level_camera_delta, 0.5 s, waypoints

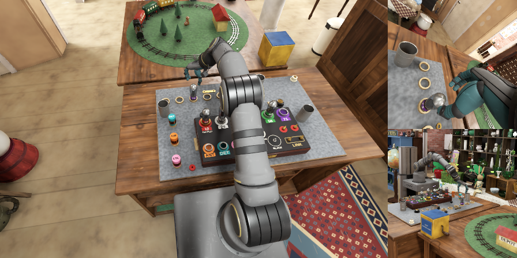R -1 583 652, 0 100 -1, -80 1 59, 46, tips 12 10 104, 18 68 105, 4 68 105. Base. Head -9 56. Camera 724, 0 83 56, 100 0 0

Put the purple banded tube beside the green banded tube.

R498541505501500500500t500500500i500500500m500500500 B500500500
